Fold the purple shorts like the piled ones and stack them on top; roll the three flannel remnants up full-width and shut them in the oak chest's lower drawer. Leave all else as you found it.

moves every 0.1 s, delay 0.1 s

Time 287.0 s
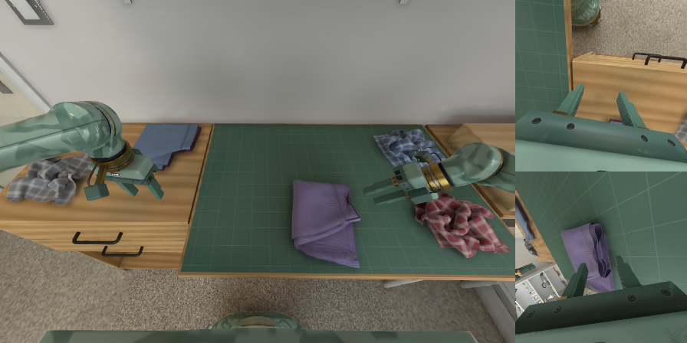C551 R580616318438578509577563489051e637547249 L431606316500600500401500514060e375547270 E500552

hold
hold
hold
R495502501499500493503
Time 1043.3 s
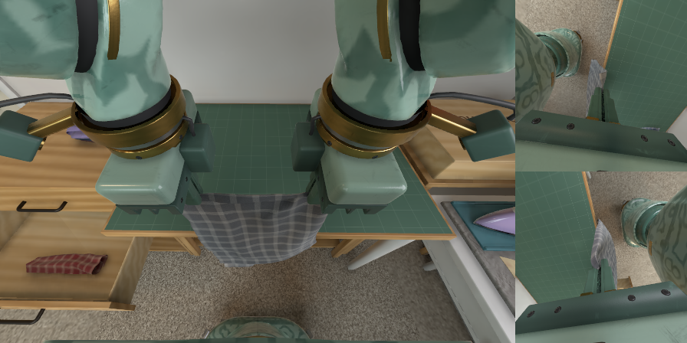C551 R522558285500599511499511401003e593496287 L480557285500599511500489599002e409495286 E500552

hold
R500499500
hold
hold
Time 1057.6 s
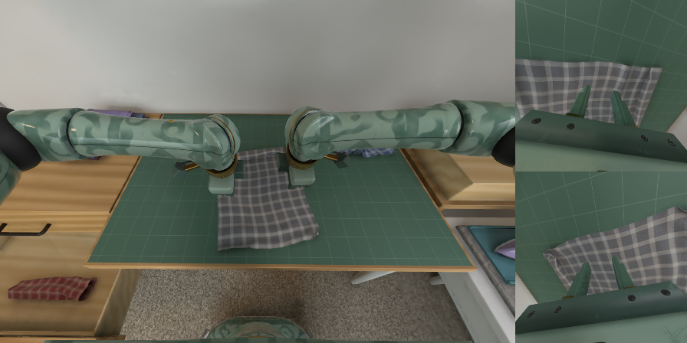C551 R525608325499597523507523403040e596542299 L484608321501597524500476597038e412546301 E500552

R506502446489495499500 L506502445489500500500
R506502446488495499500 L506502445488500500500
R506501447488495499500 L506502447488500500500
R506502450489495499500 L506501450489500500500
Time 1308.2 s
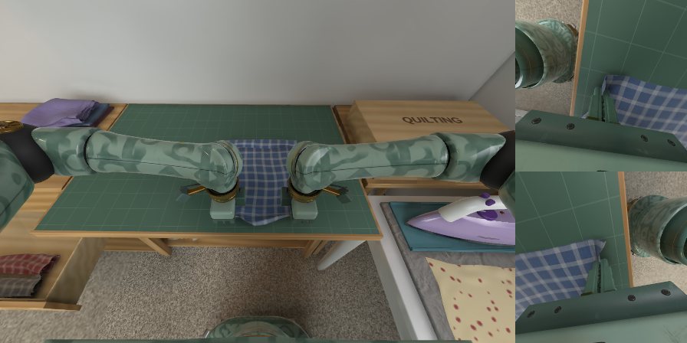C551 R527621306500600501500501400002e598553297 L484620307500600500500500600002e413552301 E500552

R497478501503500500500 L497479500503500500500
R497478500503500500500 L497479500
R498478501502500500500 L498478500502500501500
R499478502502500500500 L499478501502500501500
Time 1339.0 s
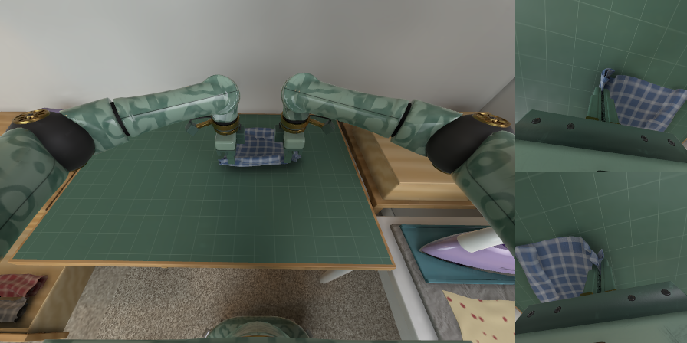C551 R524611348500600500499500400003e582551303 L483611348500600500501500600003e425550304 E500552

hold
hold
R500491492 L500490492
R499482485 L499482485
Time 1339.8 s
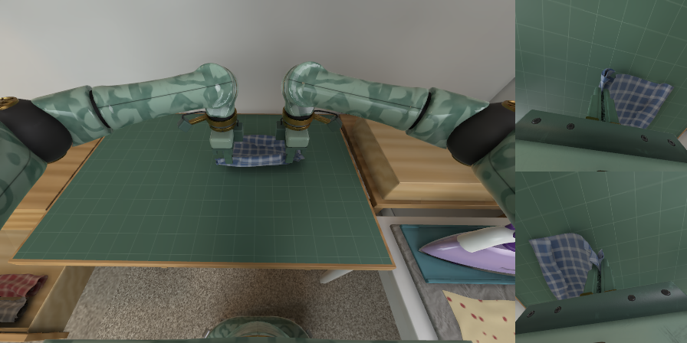C551 R524602340500600501499501400003e586546302 L482601341500600501501499600003e420545304 E500552

R499479482 L499479481
R500480482 L500480482500500500500
R500481483500500500500 L500481483
R500480483501500500500 L500481483501500500500
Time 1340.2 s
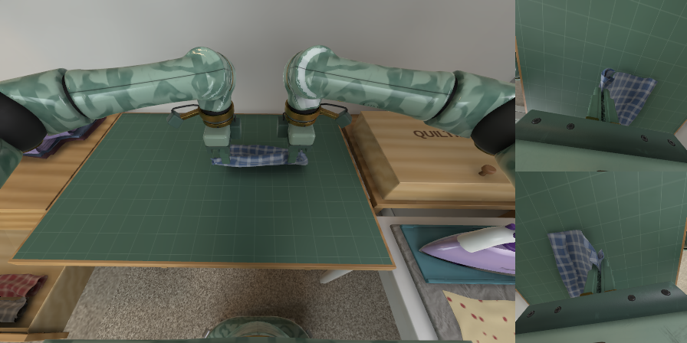C551 R524593333500600501499501400003e590539302 L482593333500600501501499600003e416538303 E500552

R500480483 L500481482
R500481482 L500481482
R500481482501500500500 L500481483500500500500
R500481483 L500481483
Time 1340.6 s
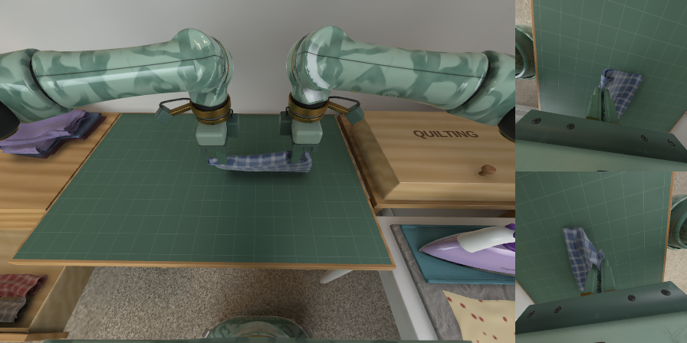C551 R524585326500600502499502400003e592533301 L482585326500600502501498600003e413532302 E500552

R500480483 L500480483501500500500
R499481482500500499500 L500480483
R499479482501500500500 L499479482501500500500
R499478482502499500500 L499479482502500500500
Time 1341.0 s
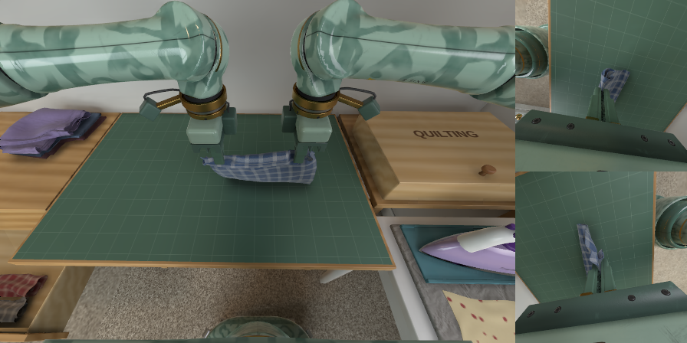C551 R524577319500600504499504400003e594526299 L482577319500600504501496600003e412525300 E500552

R500477482502500500500 L500478482502500501500
R500478481502500500500 L500477481502500501500
R500478481502500500500 L500477481502500500500
R500477481502500500500 L500478482502500500500
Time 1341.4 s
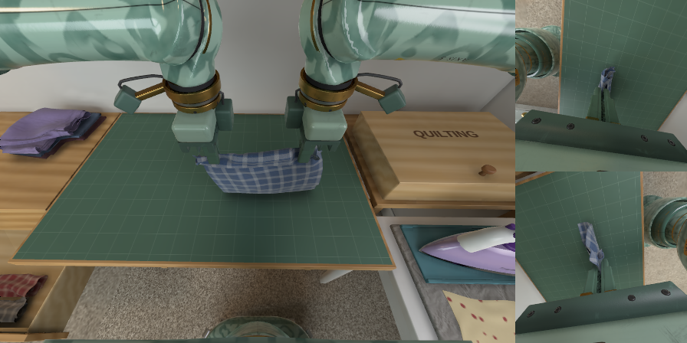C551 R524568311500600507499507400003e595518297 L482567312500600507501493600003e410517298 E500552

R500477482502500500500 L500478482502500500500
R500478482502500500500 L500477482502500500500
R500478484503500500500 L500477484503500500500
R499477486503500500500 L500478487503500500500
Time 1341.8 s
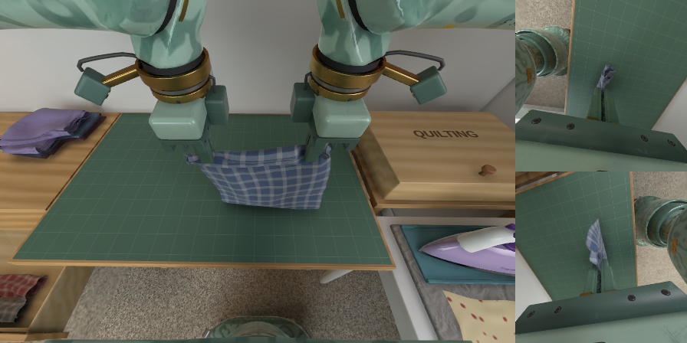C551 R524559304500599511499511401003e596510293 L482558304500599511501489599003e410509294 E500552

R499478487503500500500 L500478488503500500500
R500478487503500500500 L500478488503500500500
R500478487503500499500 L500478488503500500500
R500479488502500500500 L500479488503499500500
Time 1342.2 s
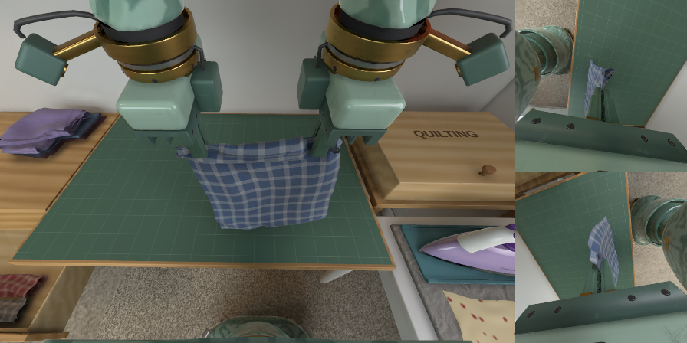C551 R524549299500599516499516401003e596501289 L482549299500599515501485599003e409501290 E500552

R500487493501500500500 L500487492
R500495497
R500500500 L500500500
hold
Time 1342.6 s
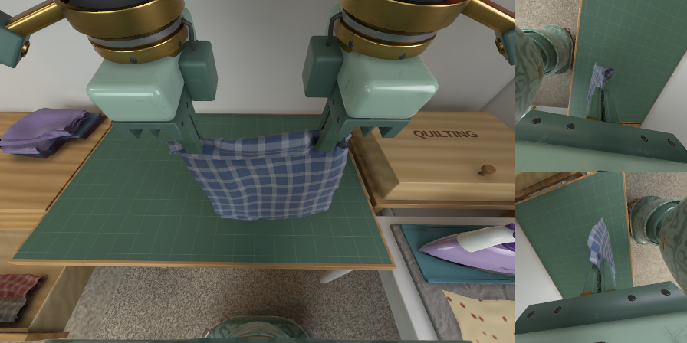C551 R523545296500599517499517401003e596497286 L482544297500599517500483599003e409496287 E500552

hold
hold
hold
hold
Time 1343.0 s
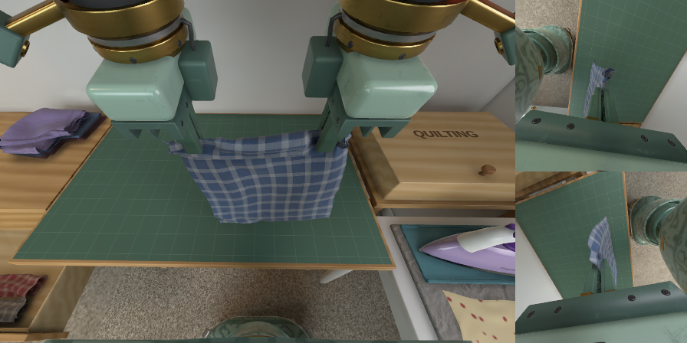C551 R524545297500599517499517401003e596497286 L482544297500599517500483599003e409496287 E500552

R500506505 L500506505
R500513509 L500512509
R500516512499500500500 L500516512499501500500
R500515512 L500516512499501500500
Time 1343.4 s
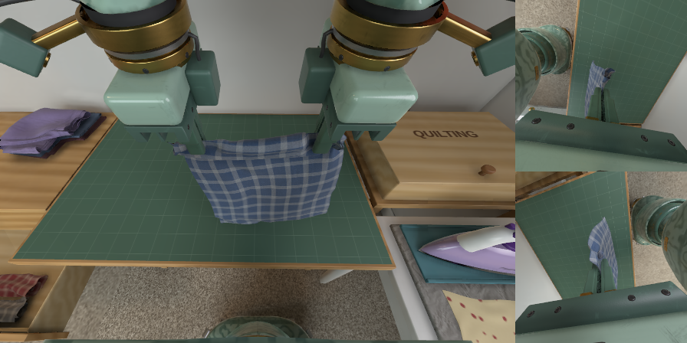C551 R524549299500599517499517401003e596499288 L482548299500599517500483599003e409498289 E500552

R500514513499500500500 L500515513499500500500
R500514514 L500514514
R500514516499500500500 L500514515
R500514516 L500514516500500500500
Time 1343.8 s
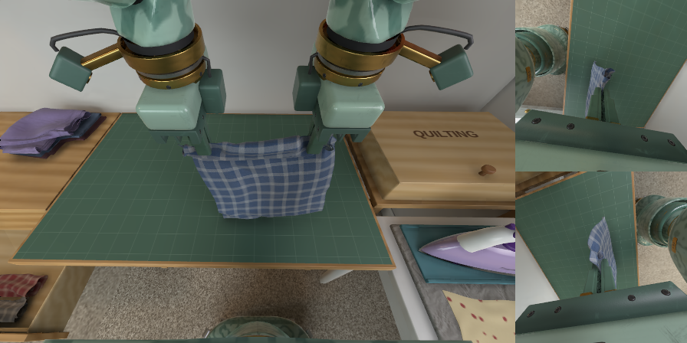C551 R524555305500599515499515401003e596504291 L482554305500599515501485599003e410504292 E500552

R500514515e500517508 L500513516499500500500
R500514515500500500500 L500513515
R501515516499500500500 L500515515e502517508
R501516516 L500516516500500500500
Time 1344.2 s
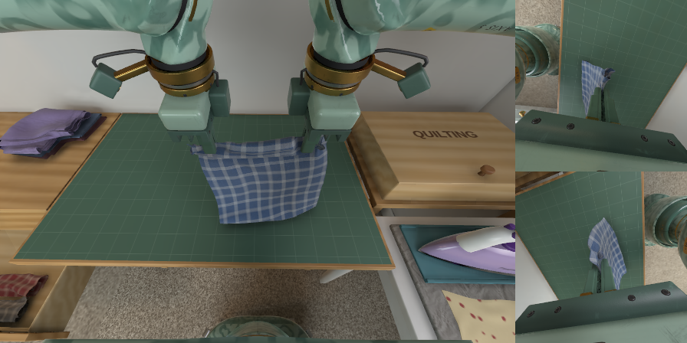C551 R524561312500599514499514401003e595511294 L482561312500599514501486599003e410510295 E500552

R500516516 L501517517
R500516516500500500500 L501516516499500500500
R500516516499500500500 L500516515
R500516516 L500516516
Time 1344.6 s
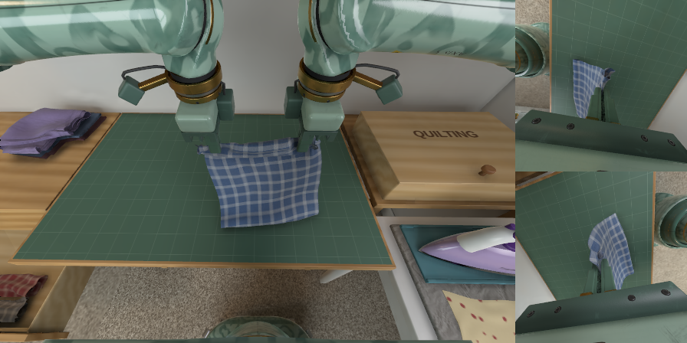C551 R524568319500599513499513401003e595518297 L482568319500599512501488599003e411517298 E500552

R500517516499500500500 L500517516500500500500
R501517516 L500517516499500500500
R500516516 L500516516
R500516516500500500500 L500516516
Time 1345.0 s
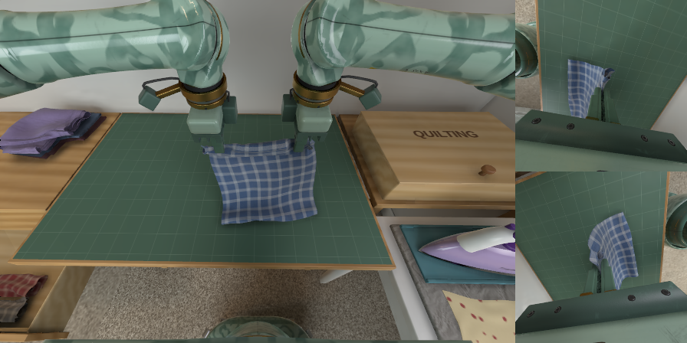C551 R524576326500599511499511401003e594524299 L482575326500599511501489599003e412523300 E500552

R500518518499500500500 L500518517500500499500
R501519520 L500519519499500499500
R500520521499500500500 L500520521499500500500
R500520520 L500520521
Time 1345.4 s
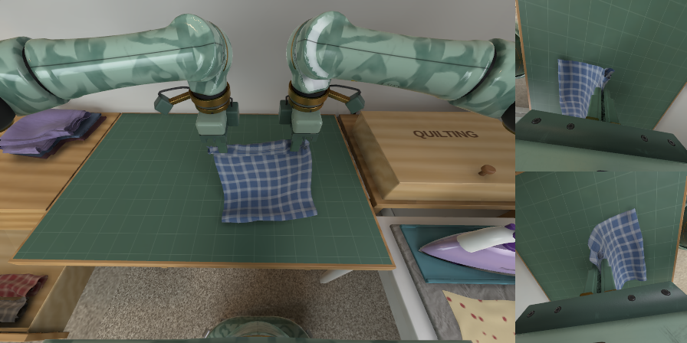C551 R524583334500600509499509400003e591530301 L482583334500600509501491600003e414530302 E500552

R500520520 L500520520500500500500
R500520520500500501500 L500520520
R500520520499500500500 L500520520499500500500
R501520521499500500500 L501519520
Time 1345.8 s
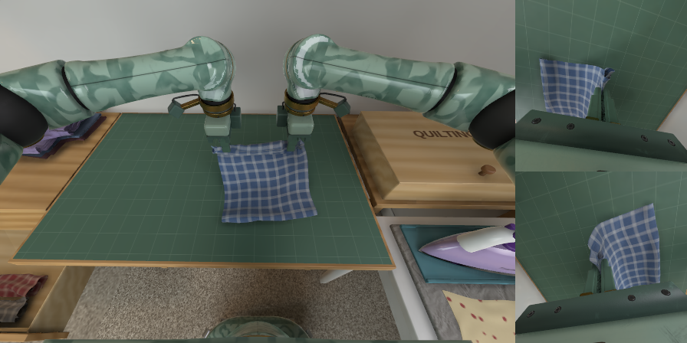C551 R524592342500600508499508400003e588537302 L482592343500600508501492600003e418537304 E500552

R500519521 L500519521
R500519520 L500519521
R500519520500500500500 L501518521500500500500
R500518521 L501518521
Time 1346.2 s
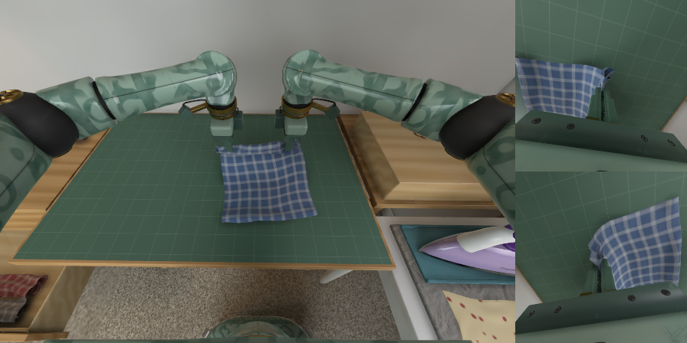C551 R524601351500600506499506400003e583544304 L482600352500600506501494600003e423543305 E500552

R500518521500500500500 L500519521500500500500
R500519520 L500519521
R500520519500500500500 L500519519
R500518517 L501517517
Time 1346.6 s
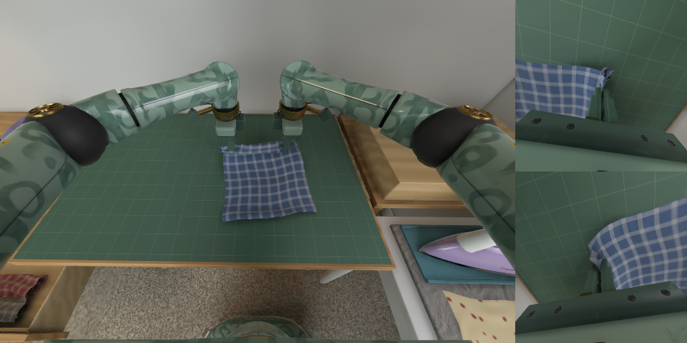C551 R524609360500600505500505400003e575549305 L482609360500600505501495600003e431548306 E500552

R500511511 L500511510
L500503504
L500499500
hold
